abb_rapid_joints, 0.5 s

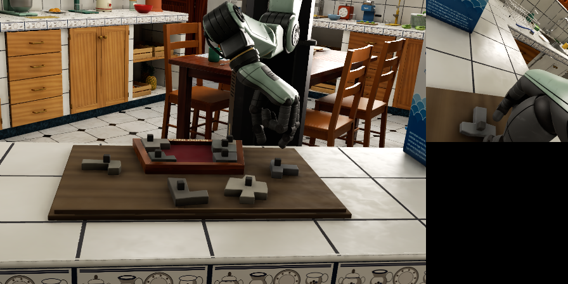R joints 38 18 85 38 -102 -83, 536 -197 998, 0 0 -100, 59 81 0, 14, tips 19 33 149, 21 79 150, 8 53 90, -13 48 80. Torso joints 843. Base. Camera 1538 -542 1325, -93 20 -31, 19 98 6
MoveAbsJ [37.6,18.3,85.4,37.8,-101.7,-82.8], vmax, fine, tool0;
g_MoveTo 14.2;
Set_thumb [19.3,32.8,148.9];
Set_index [20.6,79.4,149.9];
Set_middle [8.3,52.7,89.7];
Set_ring [-13.3,48.4,79.6];
Set_torso [843.4];
Set_base [0.0,0.0,0.0];

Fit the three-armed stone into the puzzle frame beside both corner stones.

MoveAbsJ [35.3,20.4,80.8,37.8,-104.6,-90.5], vmax, fine, tool0;
g_MoveTo 14.3;
Set_thumb [20.0,32.0,148.0];
Set_index [20.5,79.3,149.8];
Set_middle [8.2,52.8,89.9];
Set_ring [-13.3,48.6,79.1];
Set_base [0.2,0.0,0.0];
